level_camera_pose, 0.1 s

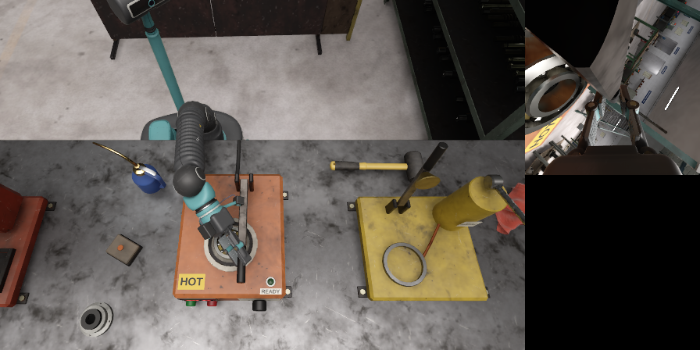R -58 795 139, 54 41 -73, 61 -79 1, 22. Camera 994, 0 91 42, 100 0 0
R486699285554541427561421501022

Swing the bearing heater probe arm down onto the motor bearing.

R485699284554541427561421501040
